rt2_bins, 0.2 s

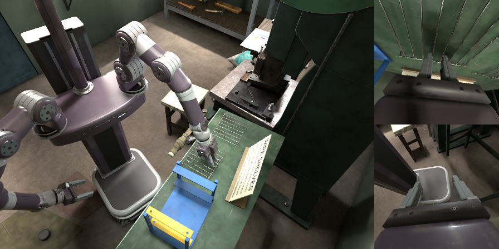R 154 -216 661, -4 82 -57, 100 5 0, 75. L 489 317 821, 43 8 -90, -33 94 -7, 24. Base. Camera 835 -115 1786, -48 39 -79, 62 79 1

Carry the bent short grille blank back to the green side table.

0 128 128 128 128 128 128 51 128 128 128 128 129 128 150 128 128 128
